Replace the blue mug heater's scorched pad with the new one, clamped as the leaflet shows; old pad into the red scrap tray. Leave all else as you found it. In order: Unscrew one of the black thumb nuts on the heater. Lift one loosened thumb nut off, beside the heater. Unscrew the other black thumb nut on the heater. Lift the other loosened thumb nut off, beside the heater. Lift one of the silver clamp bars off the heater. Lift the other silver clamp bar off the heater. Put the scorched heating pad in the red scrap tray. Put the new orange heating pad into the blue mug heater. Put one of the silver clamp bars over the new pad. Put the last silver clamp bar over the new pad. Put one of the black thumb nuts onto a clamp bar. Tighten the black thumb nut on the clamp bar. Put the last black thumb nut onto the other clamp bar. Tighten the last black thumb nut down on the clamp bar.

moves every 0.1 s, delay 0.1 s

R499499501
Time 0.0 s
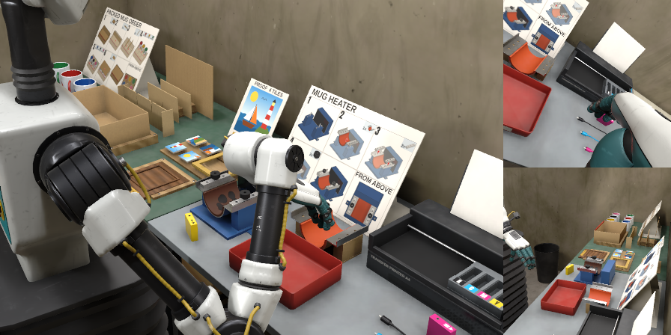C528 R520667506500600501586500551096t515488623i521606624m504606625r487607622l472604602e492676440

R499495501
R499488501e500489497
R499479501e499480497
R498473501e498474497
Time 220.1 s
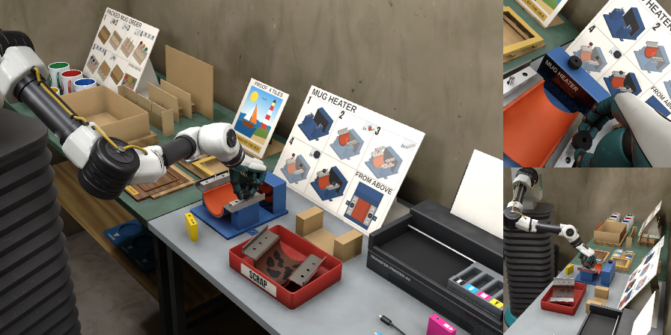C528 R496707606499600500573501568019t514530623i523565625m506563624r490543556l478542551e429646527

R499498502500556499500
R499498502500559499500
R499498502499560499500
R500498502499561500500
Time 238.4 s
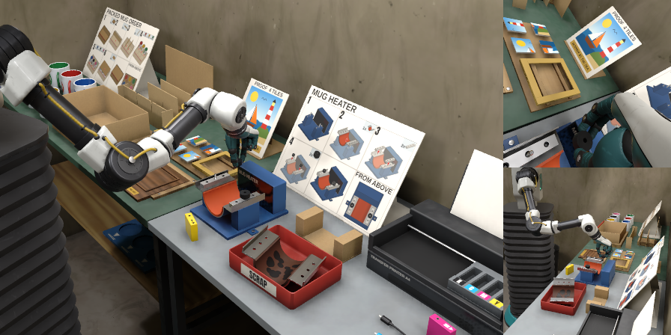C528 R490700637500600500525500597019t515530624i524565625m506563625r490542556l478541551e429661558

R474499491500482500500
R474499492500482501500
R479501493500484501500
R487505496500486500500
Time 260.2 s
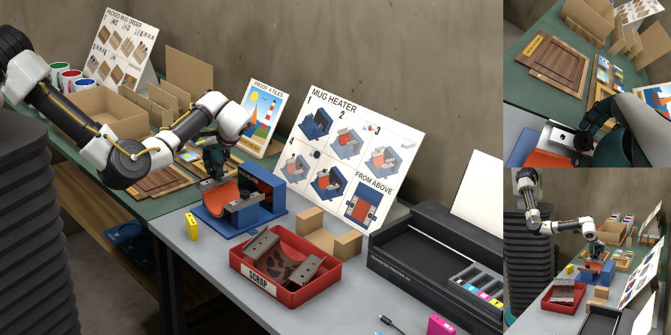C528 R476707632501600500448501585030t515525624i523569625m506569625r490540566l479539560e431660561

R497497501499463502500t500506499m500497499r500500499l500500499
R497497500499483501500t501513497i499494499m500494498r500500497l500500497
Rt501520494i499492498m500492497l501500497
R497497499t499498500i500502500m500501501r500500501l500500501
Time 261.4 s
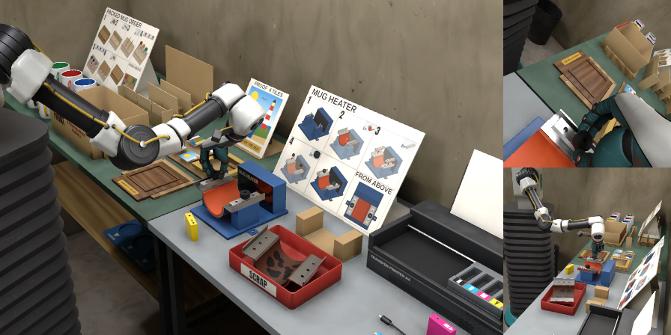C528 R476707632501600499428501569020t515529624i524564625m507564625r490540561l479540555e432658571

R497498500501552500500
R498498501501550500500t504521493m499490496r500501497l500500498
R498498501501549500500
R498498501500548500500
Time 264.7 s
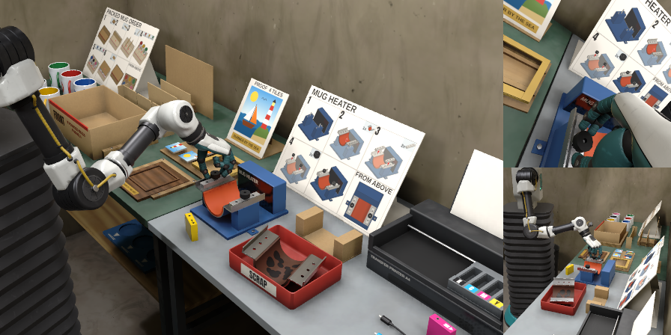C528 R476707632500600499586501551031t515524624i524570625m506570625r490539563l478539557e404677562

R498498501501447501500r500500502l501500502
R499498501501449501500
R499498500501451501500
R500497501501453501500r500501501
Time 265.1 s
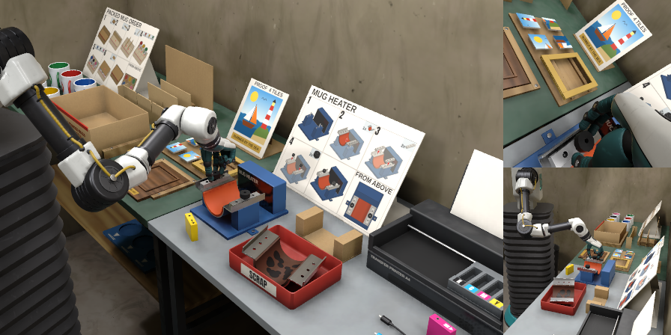C528 R476707632500600499529501596031t515524624i524570625m506570625r490539565l479539559e419666547

R500497501501453501500
R500498501501451501500
R500498500500447501500t500501500i500499500m500499500
R499498501500445501500t500503500
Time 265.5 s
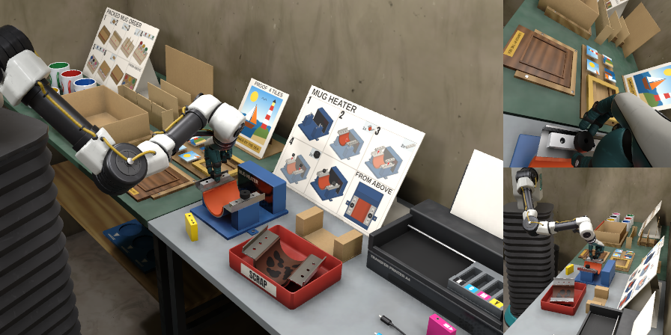C528 R476707632501600500463501593031t515524624i524570625m506570625r490540566l479539560e429660554

R499497501500443501500t501510498i500495499m500496499r500500498l500500498
R498497501500455501500t500504499i500498499m500498499r499500500l500500499
R497496501499476501500t501510498i499494499m500495499r500500498l500500498
Rt500511497i499495499m500495499r500500497l500500498
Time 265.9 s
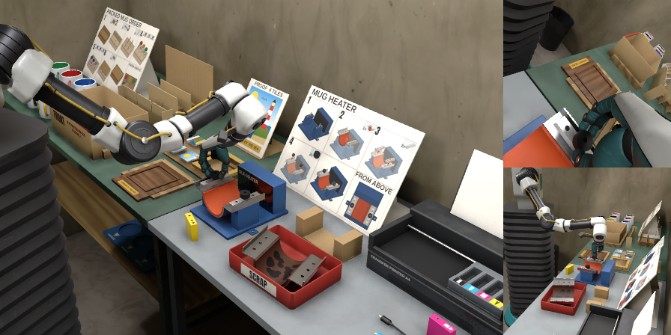C528 R476707632500600501413500549024t516528624i524567625m506567624r490540565l479539558e433657578

R497497499500499500500t500512497i499495499
Rt500514496i500494498m500495498r500500497l501501497
Rt500515496i500493499m500494498r500500497
R498498500499512500500t501516495m500493498l501501498
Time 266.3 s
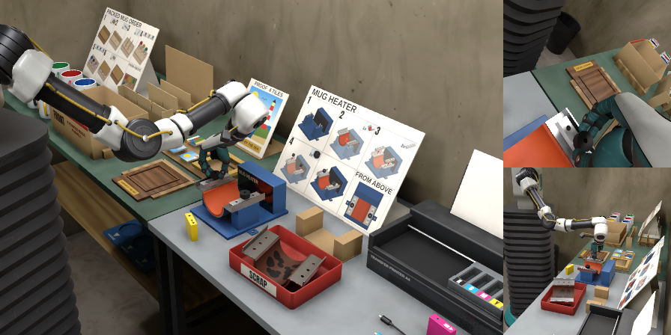C528 R476707632500600501412500547020t516529624i523565624m506565624r490540561l479540556e433656581

R498498500499533500500t501518495i499493499r500501497l500500498
R498498499500549500500t501520494i498492498m500492498l500500498
R498498499501554500500t501521493i498491497m500491497r500501498
R498498500501553500500t502521493r500501498l500501498
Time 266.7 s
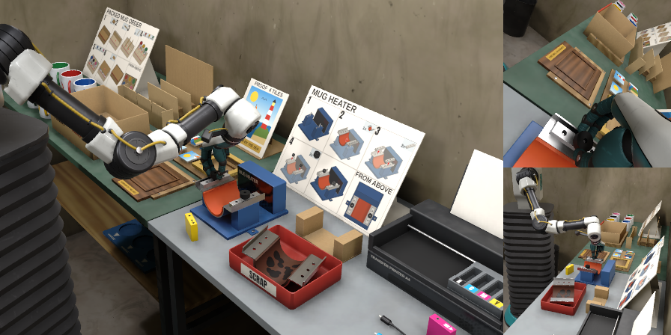C528 R476707632500600499443501582019t515530624i524564625m506565625r490541558l479540553e432659567

R498498501500550500500
R498498501500549500500
R498498501500548500500t504520493r499501499l500501499
R499498501501548499500
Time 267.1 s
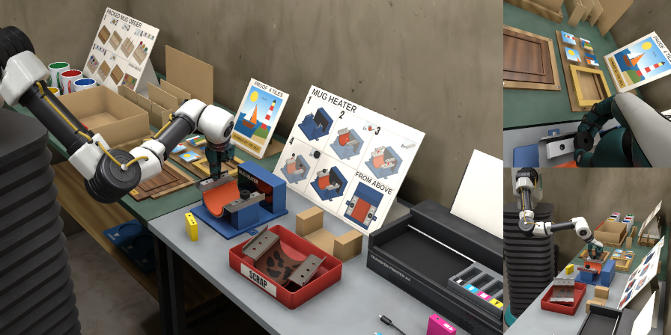C528 R476707632499600499509501600019t514530624i524564625m506565625r490542557l478541551e426661548

R499498501500549499500
R499498501500551499500
R499498501500554499500
R499498501499557499500t505520493m499490496r500501500
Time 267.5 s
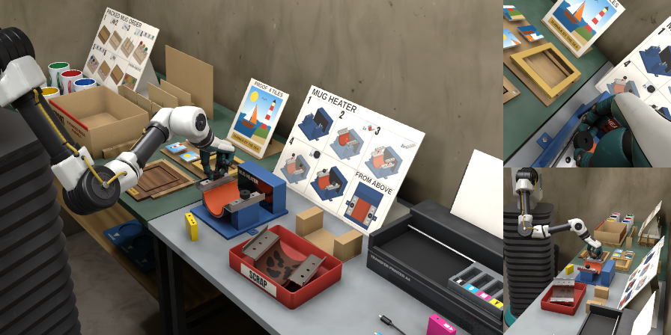C528 R476707632499600500570500571019t515530624i524564625m506565625r490542556l478542551e413671550

R499498501499560500500
R499498501499561500500
R500498501499561499500
R500498501499561499500
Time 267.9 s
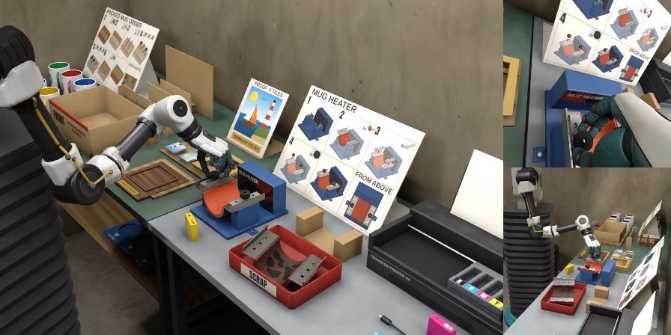C528 R476707632499600501600501498019t517530624i524564625m505564625r490543556l478542551e400679571

R499498501499561500500
R500498501499560500500
R500498500499558500500t501516495i499492498m500493497
R499497500498539500500t500506498i500497499m500497499
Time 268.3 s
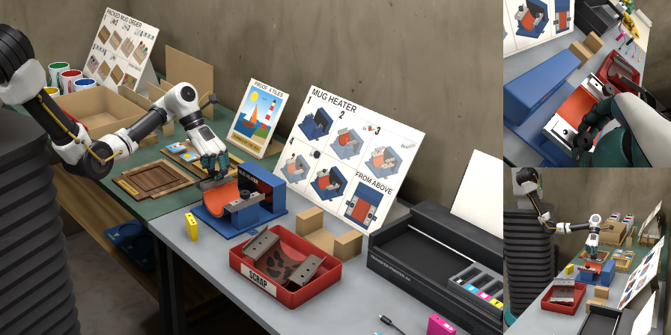C528 R476707632500600501566501424019t517530624i524564625m505564624r490543556l478542551e401674593

R499497500499518500500t500499500i500501500m500501500
Rt501499500i500502500m500501500
hold
hold
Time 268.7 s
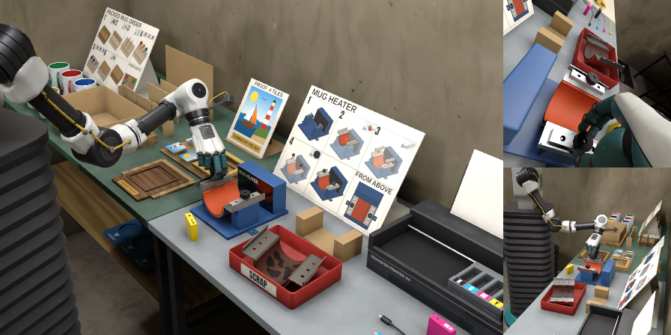C528 R476707632500600500545500411023t516528624i524566625m505566625r490543556l478542551e406670601

hold
R499498500500477500500t501498500i500503500m500503500
R499498500500454500500
R498499498500442500500i500501500m500503500
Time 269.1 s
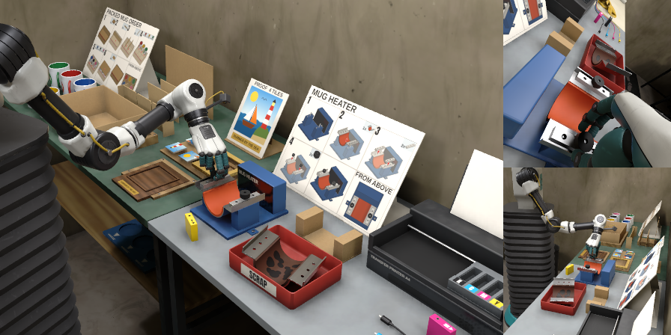C528 R476707633500600500562501421025t517527624i524568625m505567625r490543556l478542551e404671599

R498498498500441500500t499498500i499500500r500500503l500499501
R499498499500440499500t498498500m501501500r500500504l501498505
R500498500500440499500i500501500r500499504l500498504
R499498500500439499500r500497505l501498504
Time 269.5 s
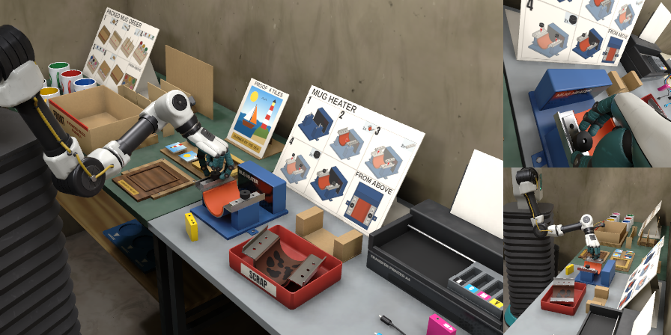C528 R476707632500600500600500491029t516525624i523568625m506569625r490543559l478540554e398679580

R499498501501440500500t499499500r500497504l501499504
R499498501501442501500r500498503l501500504
R499498500501444501500r500500502
R498498500501447501500r500500502
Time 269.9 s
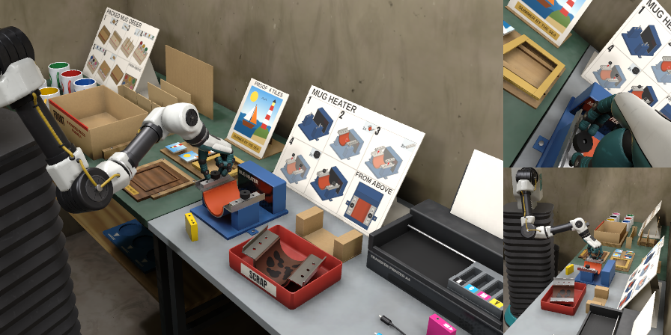C528 R476707632500600499574501567030t515524624i524569625m506569625r490540564l479539558e408675556

R499498500501451501500l500500501
R499498501501452501500r500500501
R500498501501452501500
R500498501501452501500
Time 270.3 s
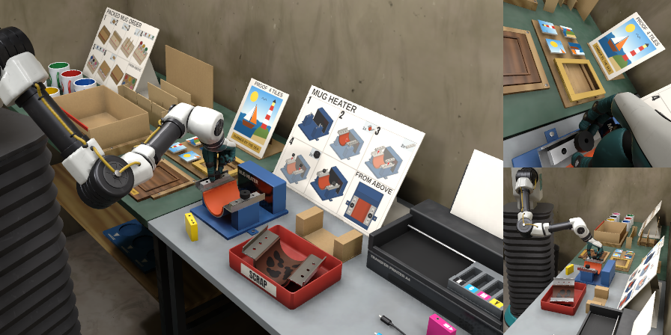C528 R476707632500600499513501599031t515524624i524569625m506569625r490540566l479539560e422664547

R500498500501450501500
R500497500500448501500
R499497501500446501500t500502500
R499498501500444501500t500509498i499497499m500496499r500501498l500500498
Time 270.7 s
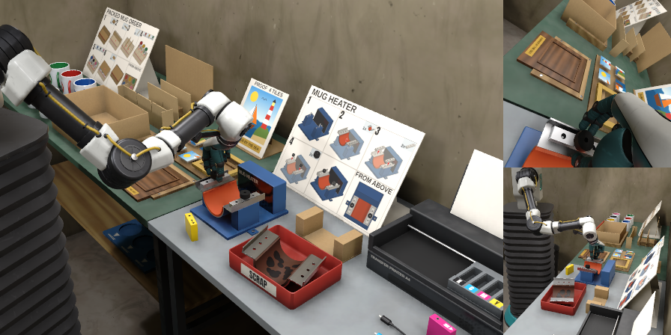C528 R476707632501600500446501584031t515524624i524569625m506569625r490540566l479539560e430660559

R498497501500454501500t500503500i500499500m500499500r500501500l501500500
R497496501499475501500t501509498i499495499m500496499r500500498l500500498
Rt501513497i499492499m500495499r500500497l501500497
Rt501515496m500494498l501500497
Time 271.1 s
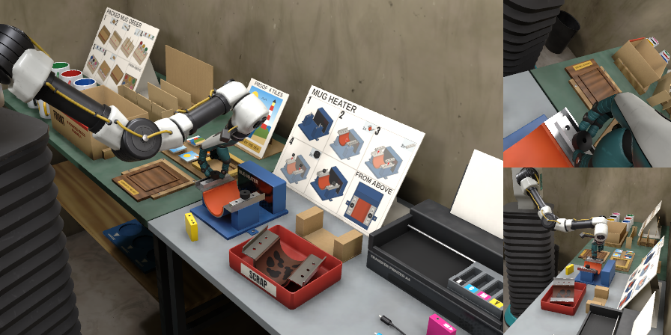C528 R476707633500600500412500547023t516529624i523567624m506566624r490540564l479539558e433656580

Ri500494499m500495499r500500497l501501498
Rt502516495i500492498m500495498r500500497l500500498
R497498500500512500500t502518495i499490498m499493498l500500498
R498498499500533500500t502519494m499493498r500501497l500500498
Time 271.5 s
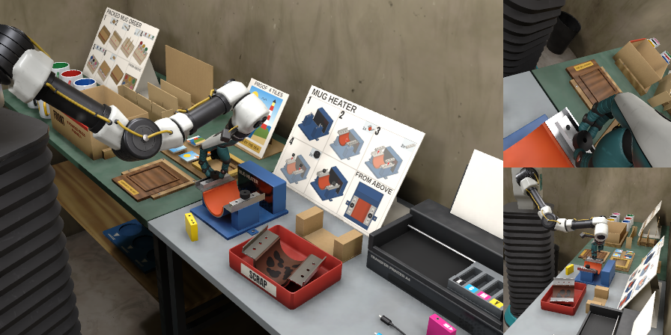C528 R476707633500600500412500548020t515530624i524565625m506564624r490540560l479540555e433656581

R498498499500549500500r500501497l500501498
R497498499500554500500t503519494m500494498l500501498
R497498500501553500500t504519494r500501498l500501498
R497498501501551500500
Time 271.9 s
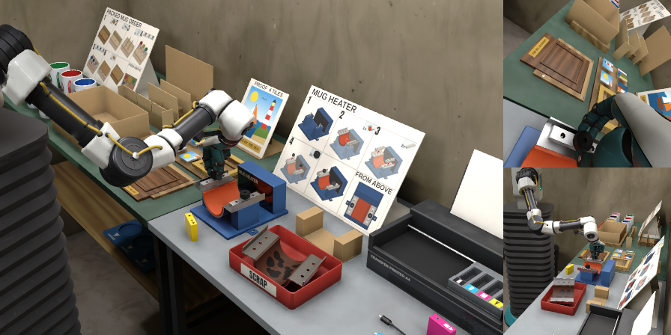C528 R476707632500600499459501591019t513531624i523565625m506563624r490541557l478541552e431660561

R497498501501549500500
R498498501501548500500t505519494r499501499l500501499
R498498501501548500500
R498498501500549500500
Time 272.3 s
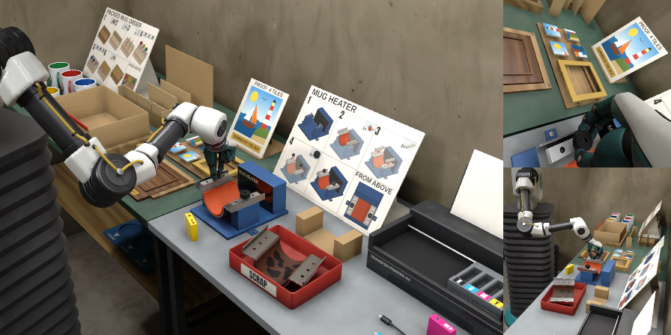C528 R476707632500600500525500597019t514531624i523565625m506563624r490542556l478542551e423663546

R498498502500552499500
R498498502500554499500
R499498502500557499500t505519494i499490497r500501500
R499499502500560500500
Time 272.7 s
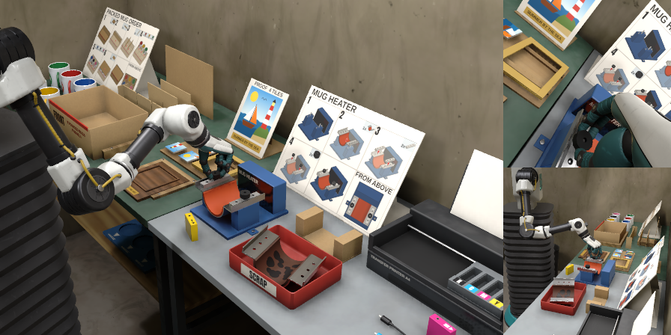C528 R476707632500600500583500556019t514531624i523565625m506563624r490542556l478542551e409674554

R499499502499560500500
R500499502499561500500
R500498502499561500500
R500498501499560500500
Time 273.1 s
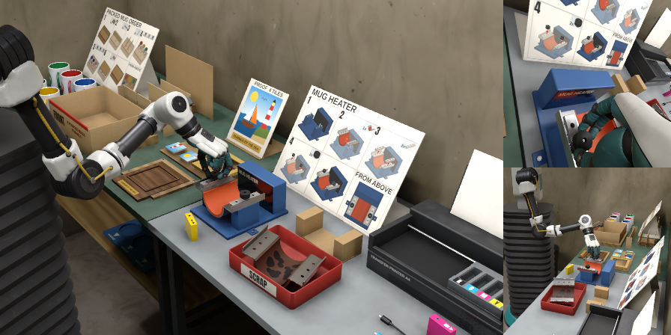C528 R476707632499600501597501477019t515531624i524565625m506563624r490543556l478542551e398679578

R500498501499561500500
R500498501499558500500t504515495i499492497m500495498
R500498501498539499500t502506498i499497499m500498499
R500498500499517499500t500499500i500501500m500501500
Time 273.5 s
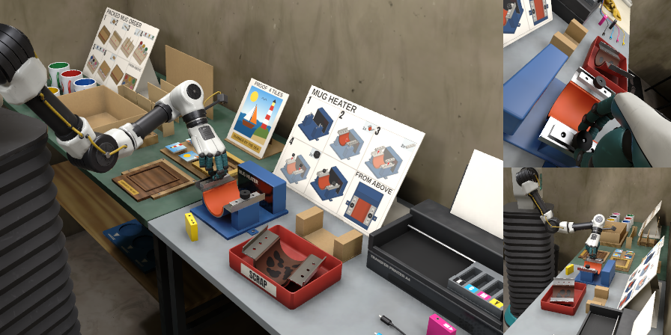C528 R476707632500600501551501414019t514530624i524565625m506563624r490543556l478542551e404672598

Rt501499500i500502500m500502500
R499497500500501500500m500501500
R499498500i500501500
R499498500t501501500i500499500
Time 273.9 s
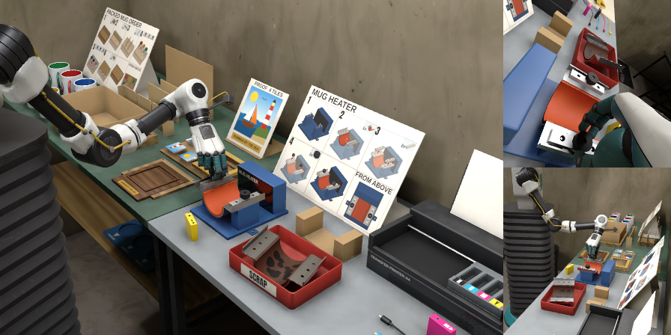C528 R476707632500600500545500411023t514528624i524567625m506565624r490543556l478542551e406670601

Ri500499500
R499498500500490500500t501498500i500502500m500503500
R499499500500468500500m500504500
R499499499500449500500t501498499
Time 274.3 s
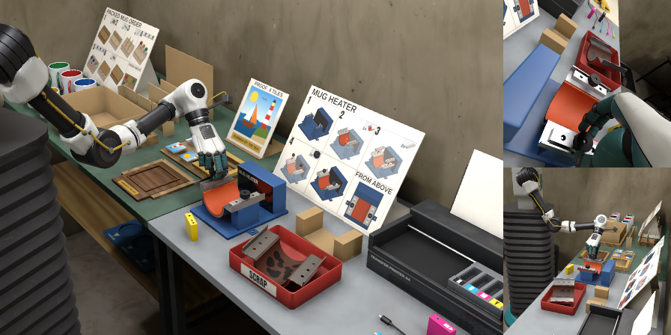C528 R476707633500600500553500415025t514527624i524567625m506566624r490543556l478542551e405670600

R498498499500442500500t500499500m500501500
R498497499500440500500t500498500i500501500r500498503l501498504
R499498500501440500500m500500501
R499498500501441500500m500501501r500497504l500499503
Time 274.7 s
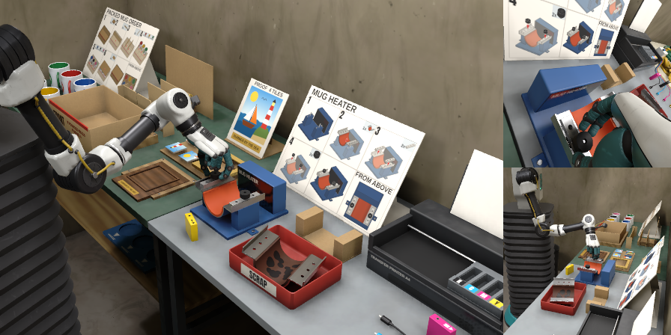C528 R476707632499600499598501480029t515525624i524569625m506568624r490542557l478541552e398678583

R499498500501440499500r500499505l500499504
R499498500501441500500
R499498501501443500500r500500504l501499504
R499498501501445501500l501500502
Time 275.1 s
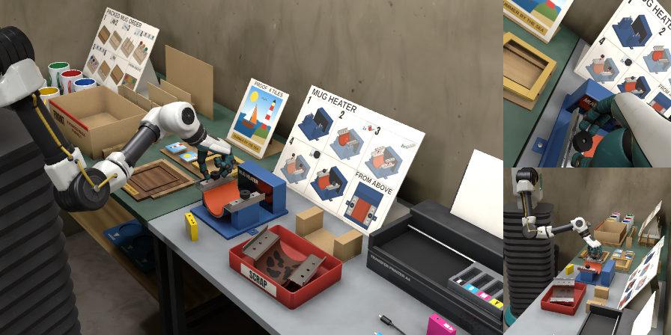C528 R476707632500600499581501558030t515524624i524569625m506569625r490540563l478539557e405677559

R498498501501448501500r500500502l501500502
R499498500501451501500r500500502
R499498500501452501500l500500501
R500498501501453501500
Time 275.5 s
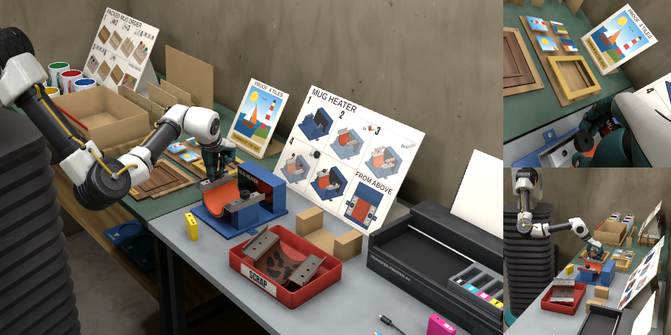C528 R476707632501600499523501597030t515524624i524569625m506569625r490540566l479539559e420665547

R500498501501452501500
R500498501500449501500
R500498500500447501500t500503500i500497500m501498500
R499498501500445501500t501504500i500499500r500500499l500500499
